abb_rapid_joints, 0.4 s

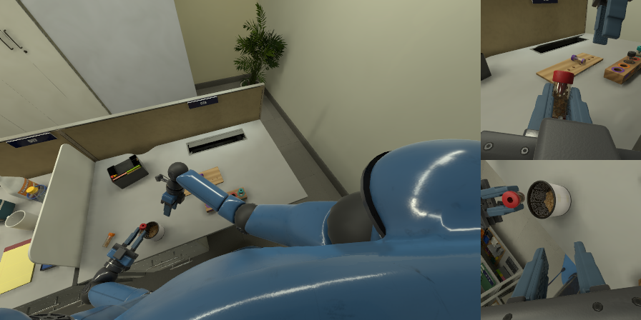R joints -38 25 73 31 -93 170, 426 194 178, -25 46 -85, 71 -52 -48, 36. L joints 63 -1 69 79 -101 -126, 388 343 131, 74 -67 -11, -67 -71 -20, 22. Torso joints 758. Base. Camera 98 -24 922, 53 -19 -83, -33 -94 0
T_ROB_R: MoveAbsJ [-37.5,25.1,73.3,31.0,-92.7,170.0], vmax, fine, tool0;
T_ROB_R: g_MoveTo 35.6;
T_ROB_L: MoveAbsJ [62.6,-0.9,68.8,78.5,-101.2,-125.6], vmax, fine, tool0;
T_ROB_L: g_MoveTo 21.6;
Set_torso [758.2];
Set_base [0.0,0.0,0.0];

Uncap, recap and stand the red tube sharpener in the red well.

T_ROB_R: MoveAbsJ [-44.4,36.4,54.4,35.0,-82.0,168.5], vmax, fine, tool0;
T_ROB_L: MoveAbsJ [62.6,-1.0,68.9,78.5,-101.1,-125.5], vmax, fine, tool0;
T_ROB_L: g_MoveTo 13.7;
Set_base [0.1,0.1,0.0];
